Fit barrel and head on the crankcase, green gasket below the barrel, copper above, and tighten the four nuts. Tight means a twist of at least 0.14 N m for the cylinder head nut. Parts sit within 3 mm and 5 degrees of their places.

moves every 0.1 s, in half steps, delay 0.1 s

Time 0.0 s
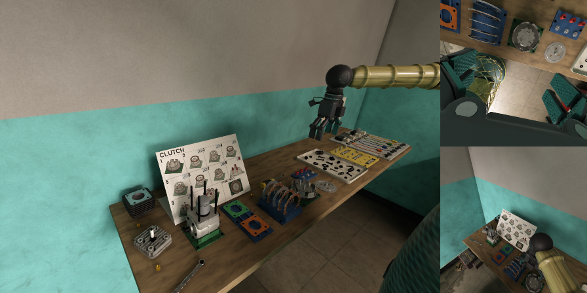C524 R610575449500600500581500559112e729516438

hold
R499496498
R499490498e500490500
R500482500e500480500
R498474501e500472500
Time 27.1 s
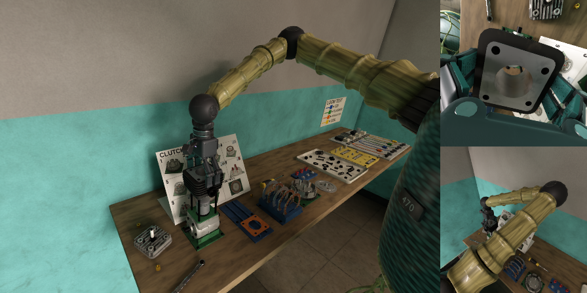C524 R491596401500600500441500580104e570489477

hold
R501514498
R501536498
R501544498
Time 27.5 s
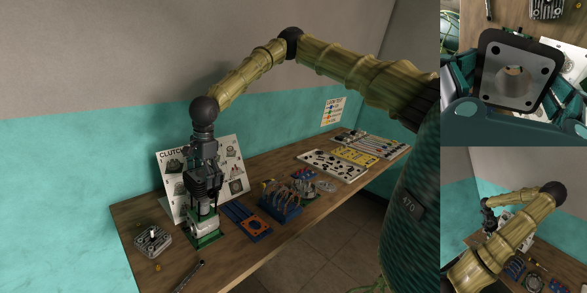C524 R491601400500600500441500580104e568491477

R501538498
R501536498
R501538498
R501544498
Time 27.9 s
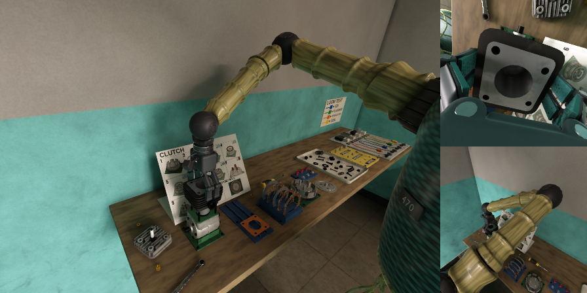C524 R491612400500600500441500580104e565496476

R499544498
R501532498
R501516498
R501502498
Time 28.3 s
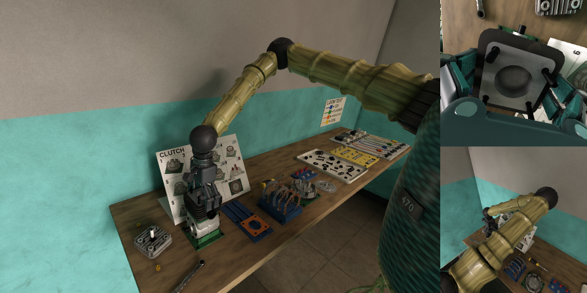C524 R491621400500600500440500580104e561500475

R501502498500500500510
hold
hold
hold
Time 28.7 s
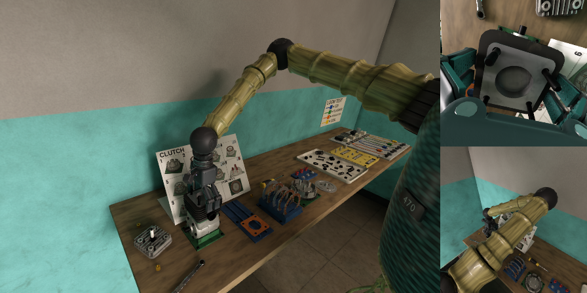C524 R491621400500600500440500580112e561500475

hold
hold
hold
hold
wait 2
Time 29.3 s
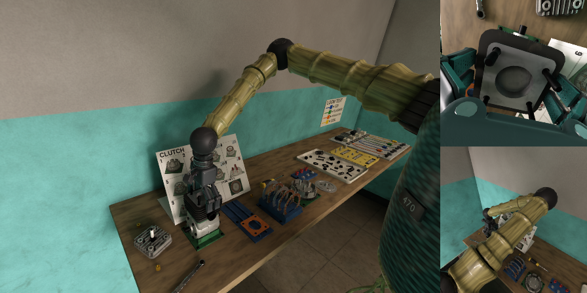C524 R491621400500600500440500580112e561500475

R500500500
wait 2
R500474500e509494503
R500444500500502500500e521480508
R501416498500506500500e529464508
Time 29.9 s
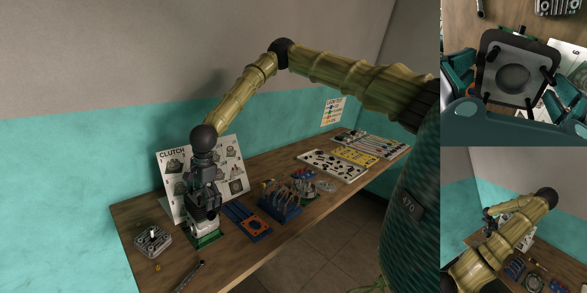C524 R491616401500600500441500581112e564498476

R508406498500514500492
R543448506500534500500
R583502513499552498500
R603534517499564498500
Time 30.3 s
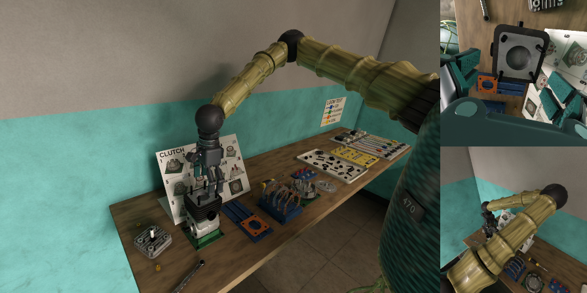C524 R500605402500600500462500593104e574493480

R606544519500570500500e568530538
R603546515500574500500e567540536
R600544512499576498500e572542537
R600544514499576498500e575546534
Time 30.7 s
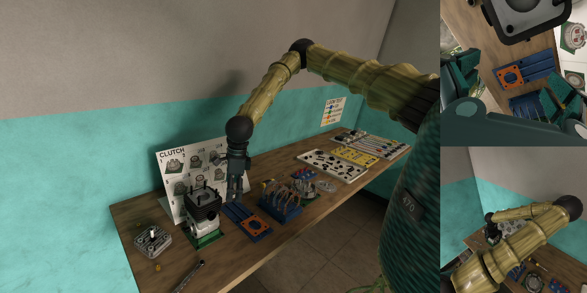C524 R523615405500600500518500598104e590501489

R596550515500574500500e573552528
R581568512500570500500e552554522
R559582508499566498500e524558512
R530586504499554498500
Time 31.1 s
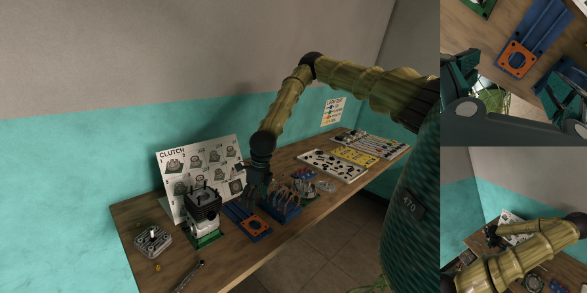C524 R541629408500600500567501575104e602513493

R509580502500540500500
R500560500500524500500
R499540498500512500500
R499520498
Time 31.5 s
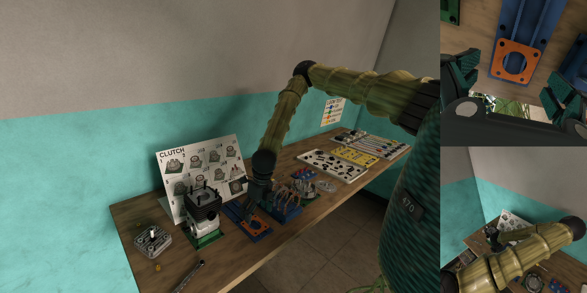C524 R542644408500600500581500559104e596519493

hold
hold
R502516499500500500495
R502534499
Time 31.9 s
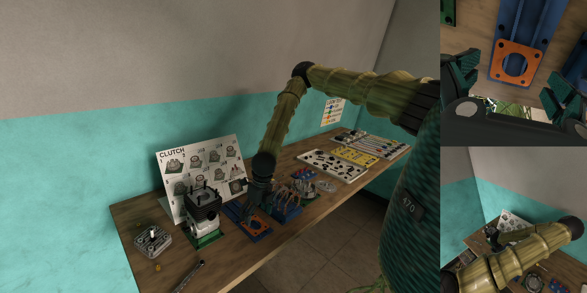C524 R543646408500600500581500558104e595520492

R501540502500498500500e484520496
R500538500e486524496
R502532499
R502524499
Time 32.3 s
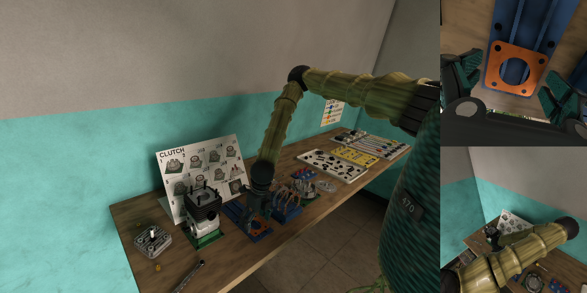C524 R543654408500600500581500559099e592524492

R499512498
R499504498
hold
hold
hold
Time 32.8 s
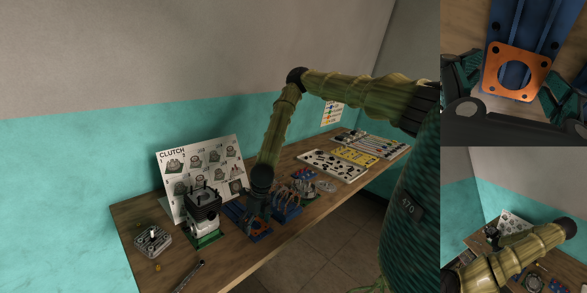C524 R543656408500600500581500559099e591525491

R500498500500500500487
hold
hold
hold
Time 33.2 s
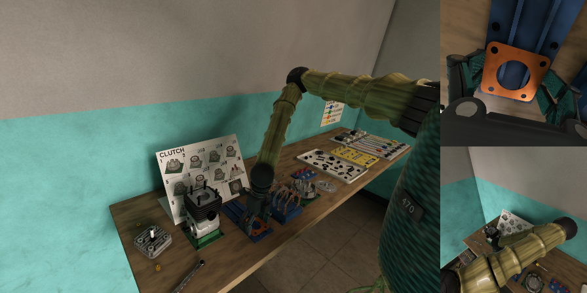C524 R543656408500600500581500559090e591525491

R499494498
R499470498
R501438498
R502406499e547458511
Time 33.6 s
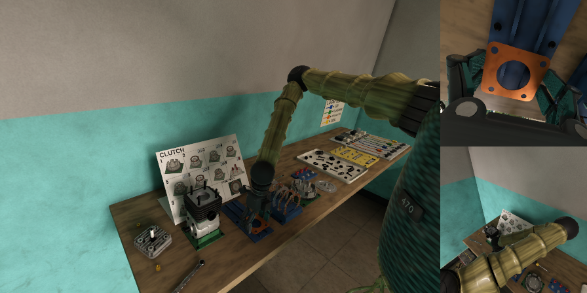C524 R542651408500600500581501559090e592524492

R499386498502504499500e558458514
R497386497502526499500e558466512
R493396498499550498500
R485410498499566498500
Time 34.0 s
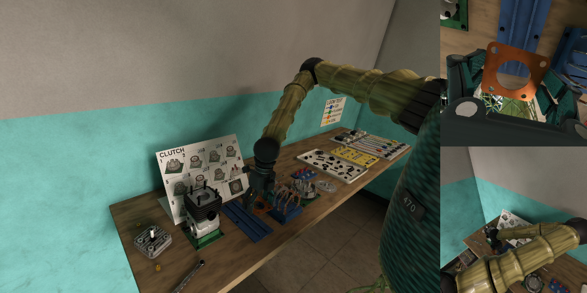C524 R542628408499600500588501548090e605516494

R475422495500574500500
R467434493500576500500
R460442493500576500500e481478493
R456452492500576500500e472482491
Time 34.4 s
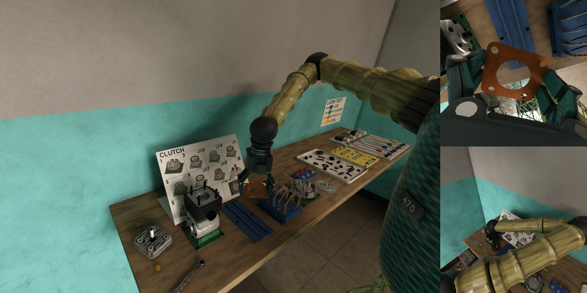C524 R535610407500600500599500486090e607509494

R453460491500574500500e466482491
R449466490500574500500
R447470491498574501500
R447474491498574501500
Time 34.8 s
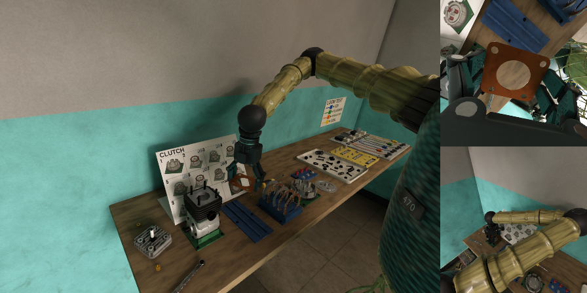C524 R524602406500600500575500434090e599505492

R447476489501574502500
R445476489501576502500
R445478491500574500500e462486486
R445476491500574500500e462488484
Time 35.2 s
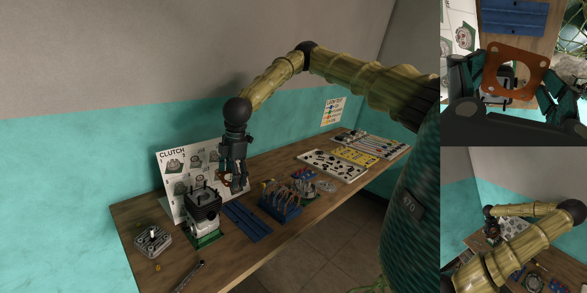C524 R514597404500600500534500406090e591501489

R445476489501574502500
R443474490501576502500
R440476489498574501500
R438488487498574501500
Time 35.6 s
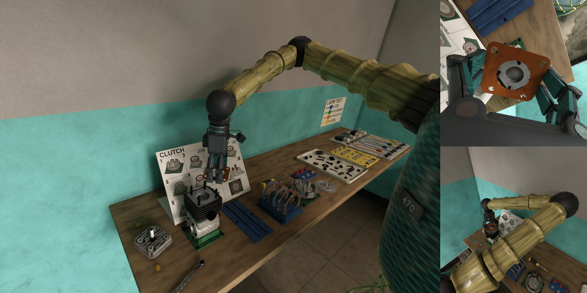C524 R499592402500600500470500405090e580496483

R441506490501574502500e451496475
R463538494501568502500
R486560496501560502500
R498556499501542502500
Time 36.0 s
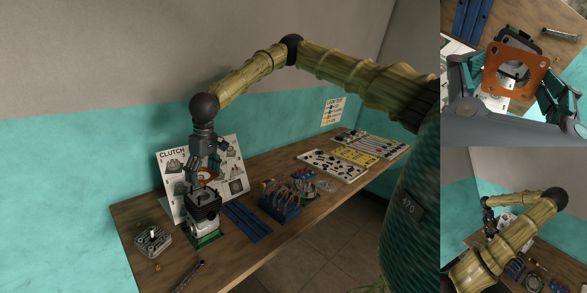C524 R491597401500600500430500429090e572496480

R502542499500522500500
R502522499
R502506499500502500500
hold
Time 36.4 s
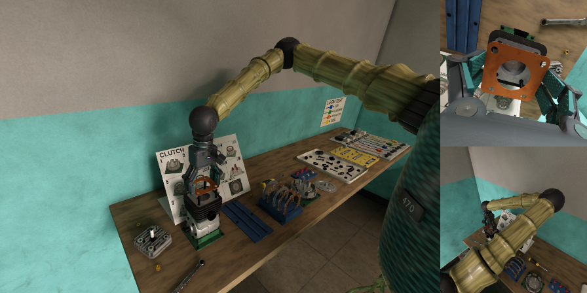C524 R491605400500600500420500441090e569499479

hold
R501508498
R501518498
R501520498
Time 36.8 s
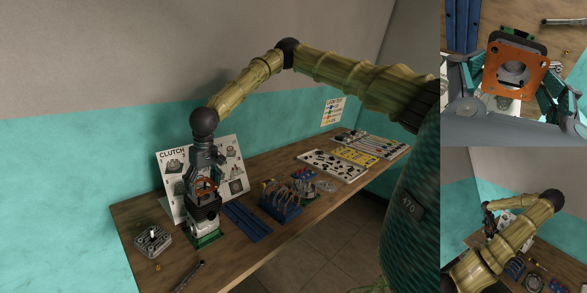C524 R491607400500600500419500441090e568500479

R501518498
R501526498
R500536500
R500532500
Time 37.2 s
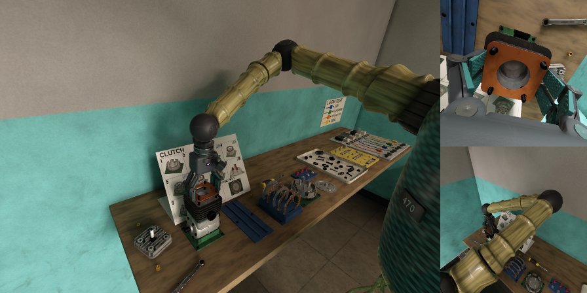C524 R491613400500600500419500441090e566502478

R499520498
R501510498
R502502499500500500512
hold
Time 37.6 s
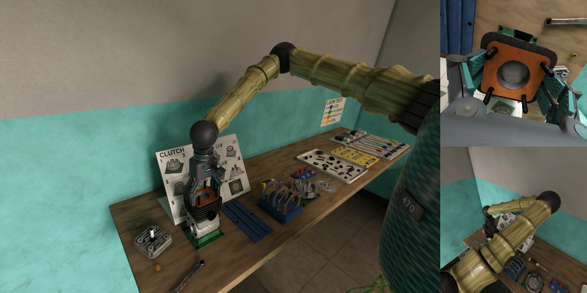C524 R491616400500600500419500441090e565503478

hold
hold
R499500498
hold
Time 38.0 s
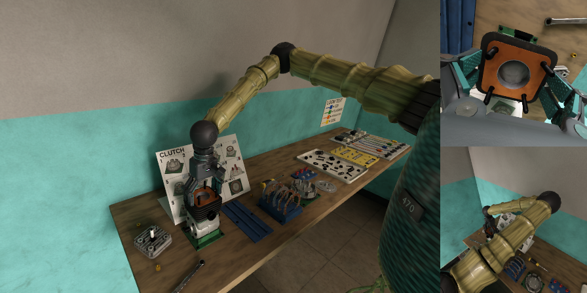C524 R491616400500600500419500441102e565503478

hold
hold
R500472500e512492507
R499442498500496500500e519482507
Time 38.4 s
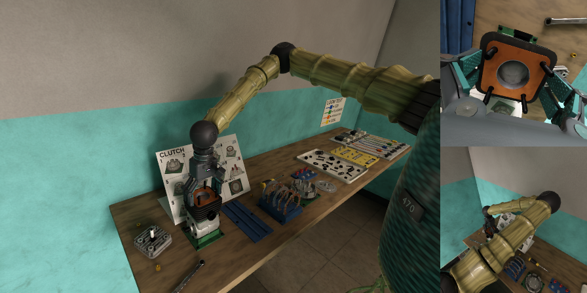C524 R491614400500600500419500441102e566503478

R495426497500476500500
R486428494500452500510
R467458487500434500500
R447494484502424499500
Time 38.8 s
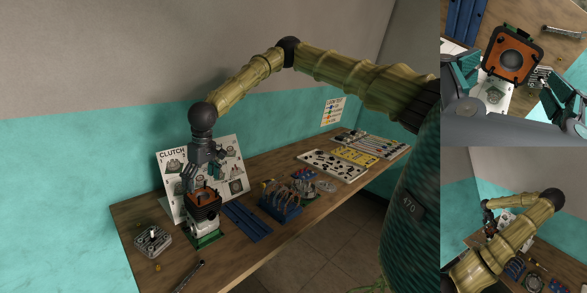C524 R487600399499600500443499418112e567497478

R443512484502420499500e450514473
R445514483500420500500
R452510485500422500500
R454508485500420500500
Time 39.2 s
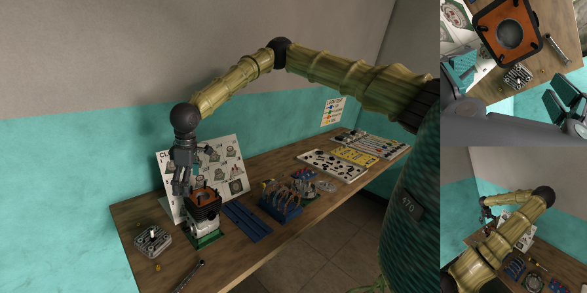C524 R475603396501600500501500400112e557500472

R454510485501420502500
R454512485501420502500
R454510486500420500500e469520480
R457508488500420500500e469522480
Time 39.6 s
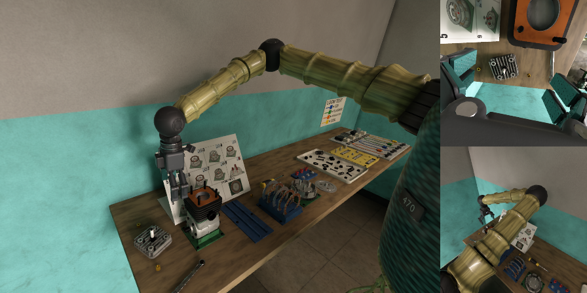C524 R465605393500600500559500419112e549503467

R459510487501418502500e471518479
R458510485501420502500e470516477
R459516487500420500500e470522477
R458520485500420500500e470524477
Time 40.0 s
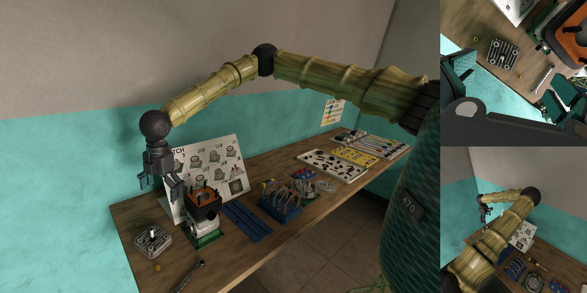C524 R455608390500600500595500469112e542507462

R463530488501422502500
R467536489501420502500
R475544493501420502500
R479548494501420502500
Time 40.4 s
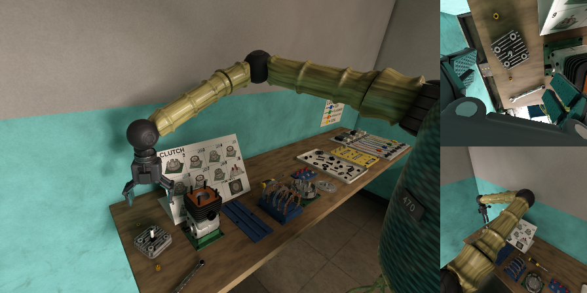C524 R448616388500600500595500530112e536513457

R489558497500420500500
R496564499500422500500
R499570498501436502500
R499570498501456502500
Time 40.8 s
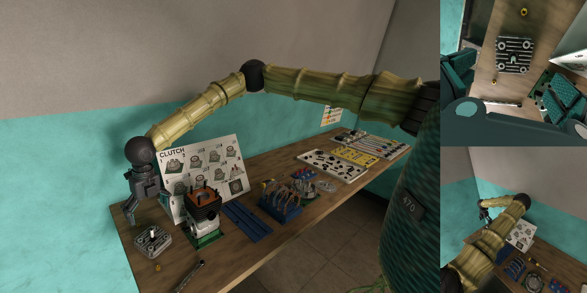C524 R446630388500600500564500577112e533522455

R502562499500476500500
R502548499
R500524500
Re500508500
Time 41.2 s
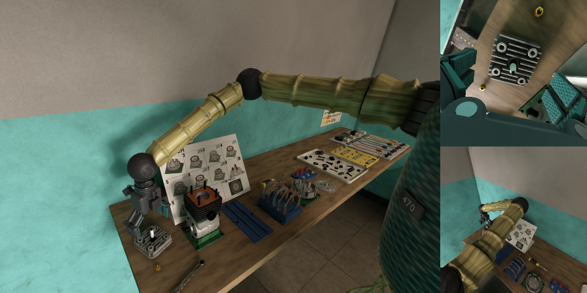C524 R446641388500600500556500583112e531527453

hold
hold
R501520498
R503540497
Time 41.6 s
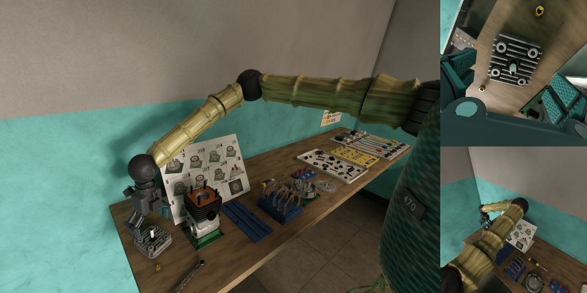C524 R446641388500600500556500583112e531528453

R503550497
R501548498
R501542498
R501536498501498502500
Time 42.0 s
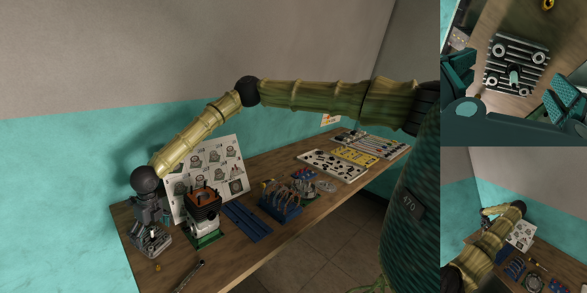C524 R447653387500600500556500583112e529534451

R500530500
R500526500
R502516499
hold
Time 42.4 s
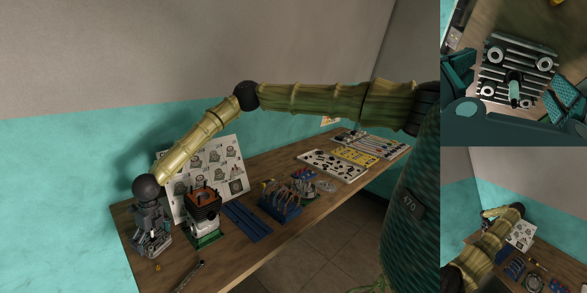C524 R447658387500600500555500583112e529537450

hold
hold
R499500498500500500476
hold
hold
